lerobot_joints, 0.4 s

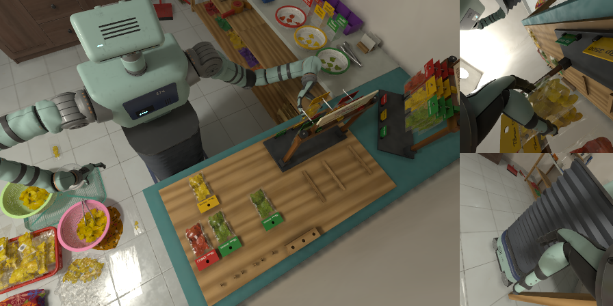R joints -20 99 -47 123 -75 35 38, 63 -378 696, 1 0 -100, -50 87 -1, 81, tips 13 -10 103, 18 89 104, 3 90 105. L joints 5 40 61 88 -109 117 -2, 382 561 970, 98 -4 -20, 4 100 -2, 77, tips 13 4 104, 18 -86 105, 4 -85 106. Torso joints 203. Base. Camera 663 -43 1749, -33 24 -91, 51 86 4
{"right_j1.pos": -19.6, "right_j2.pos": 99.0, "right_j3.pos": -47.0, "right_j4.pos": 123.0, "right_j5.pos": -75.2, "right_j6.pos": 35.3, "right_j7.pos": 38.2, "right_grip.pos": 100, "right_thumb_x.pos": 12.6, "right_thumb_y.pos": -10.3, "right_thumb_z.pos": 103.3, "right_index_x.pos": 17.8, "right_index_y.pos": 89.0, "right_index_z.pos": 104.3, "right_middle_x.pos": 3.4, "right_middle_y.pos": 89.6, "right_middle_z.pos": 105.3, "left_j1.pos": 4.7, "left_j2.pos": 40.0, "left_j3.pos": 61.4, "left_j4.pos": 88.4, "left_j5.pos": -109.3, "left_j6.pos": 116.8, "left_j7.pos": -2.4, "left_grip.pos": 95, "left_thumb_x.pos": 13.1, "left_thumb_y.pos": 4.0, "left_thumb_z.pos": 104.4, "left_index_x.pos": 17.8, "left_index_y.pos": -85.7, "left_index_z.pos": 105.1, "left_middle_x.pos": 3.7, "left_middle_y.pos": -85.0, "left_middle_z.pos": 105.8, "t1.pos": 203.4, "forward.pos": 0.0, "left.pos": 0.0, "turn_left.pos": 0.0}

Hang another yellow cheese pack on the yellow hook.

{"right_j1.pos": -19.7, "right_j2.pos": 99.2, "right_j3.pos": -46.9, "right_j4.pos": 123.2, "right_j5.pos": -75.0, "right_j6.pos": 35.1, "right_j7.pos": 38.1, "right_grip.pos": 100, "right_thumb_x.pos": 12.6, "right_thumb_y.pos": -10.3, "right_thumb_z.pos": 103.3, "right_index_x.pos": 17.8, "right_index_y.pos": 89.0, "right_index_z.pos": 104.3, "right_middle_x.pos": 3.4, "right_middle_y.pos": 89.6, "right_middle_z.pos": 105.3, "left_j1.pos": 7.8, "left_j2.pos": 41.2, "left_j3.pos": 61.0, "left_j4.pos": 87.9, "left_j5.pos": -111.3, "left_j6.pos": 117.0, "left_j7.pos": -0.6, "left_grip.pos": 76, "left_thumb_x.pos": 12.8, "left_thumb_y.pos": -3.9, "left_thumb_z.pos": 106.0, "left_index_x.pos": 17.9, "left_index_y.pos": -79.4, "left_index_z.pos": 105.9, "left_middle_x.pos": 4.0, "left_middle_y.pos": -83.4, "left_middle_z.pos": 106.1, "t1.pos": 202.7, "forward.pos": 0.0, "left.pos": 0.0, "turn_left.pos": 0.0}
